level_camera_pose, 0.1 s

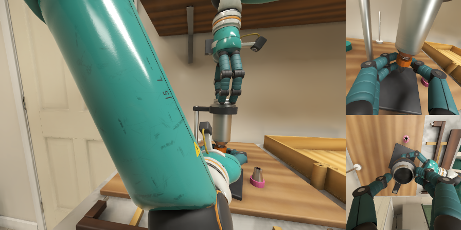R 123 -2 301, 1 100 -1, -11 -1 -99, 49, tips 0 -34 146, 12 33 147, -12 33 147. L 125 141 302, 48 14 87, 88 -18 -45, 19, tips 0 19 145, 12 -17 146, -12 -16 146. Base. Head -10 8. Camera 225, 0 14 99, 100 0 0
R531499325501600499489499401049t500500500i500500500m500500500 L531535325548514587588482455019t500500500i500500500m500500500 B500500500 E500500

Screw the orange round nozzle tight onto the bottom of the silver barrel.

R531499325501600500539500408048t500502500i500498500m500498500 L531535325548514587587482455003t500485494i500511497m500510497
